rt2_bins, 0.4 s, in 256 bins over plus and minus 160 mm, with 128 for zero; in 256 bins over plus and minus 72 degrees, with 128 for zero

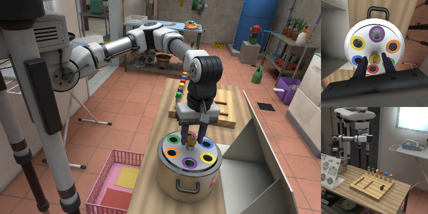R 398 -411 174, 0 0 -100, -75 67 0, 41. Base. Camera -50 -595 570, 70 48 -52, 60 -80 7

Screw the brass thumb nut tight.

0 128 128 129 127 128 210 160 128 128 128
